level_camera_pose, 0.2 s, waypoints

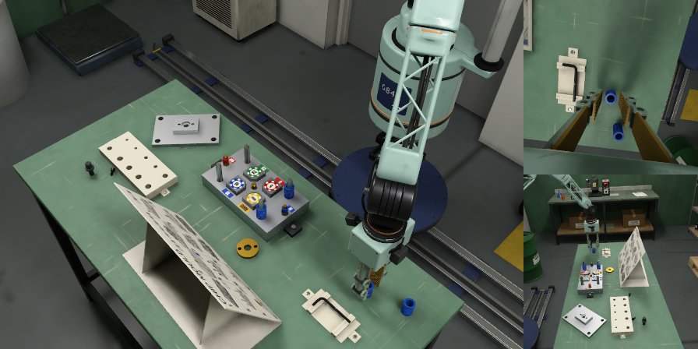R 245 1151 663, 0 100 0, 74 -1 68, 43. Base. Camera 1198, -1 75 66, 100 1 0
R561788416500600500574499568043 B500500500

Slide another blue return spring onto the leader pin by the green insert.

R561789416500600500574500568043
